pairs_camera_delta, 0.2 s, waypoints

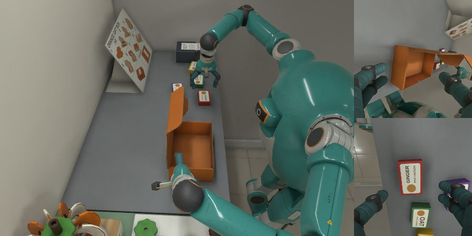R 127 -156 1393, -1 66 75, -100 0 -1, 81, tips 0 -49 145, 12 49 146, -12 49 146. L 6 166 910, -8 -4 100, -7 -100 -5, 84, tips 0 51 146, 12 -49 147, -12 -50 147. Base. Camera 920, 0 -74 -67

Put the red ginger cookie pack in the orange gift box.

R: position x=+0 y=+29 z=+32 rotation rx=+0.0 ry=+0.5 rz=+0.1 grip=-10 thumb thumb_x=+0 thumb_y=+4 thumb_z=+0 index index_x=+0 index_y=-5 index_z=+0 middle middle_x=+0 middle_y=-5 middle_z=+0 | L: position x=+0 y=+0 z=+0 grip=+1 thumb thumb_x=+0 thumb_y=+0 thumb_z=+0 index index_x=+0 index_y=+0 index_z=+0 middle middle_x=+0 middle_y=+0 middle_z=+0 | base forward=+0 left=+0 turn_left=+0.0
